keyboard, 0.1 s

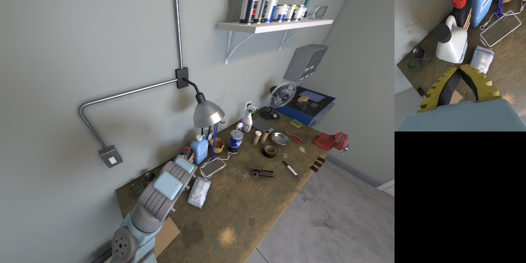R -68 612 345, -8 91 41, 98 0 18, 0. Base. Camera 879, 0 68 74, 100 0 0

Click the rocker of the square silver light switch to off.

B 0 0 -3.4
